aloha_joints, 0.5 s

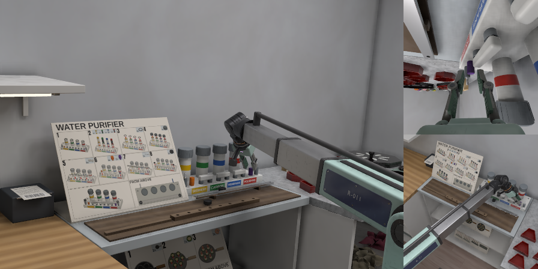R joints 15 95 194 194 -33 -73 59, 914 -359 74, 22 -60 -77, 94 34 0, 27. Torso joints 546. Base. Camera -327 943 495, 75 -64 -17, -64 -77 6
[0.268, 1.658, 0.194, 0.194, -0.572, -1.267, 1.022, 0.29, 0.546, 0.000, 0.000, 0.000]

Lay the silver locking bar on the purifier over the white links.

[0.256, 1.746, 0.182, 0.182, -0.164, -1.635, 1.192, 0.34, 0.546, 0.000, 0.000, 0.000]
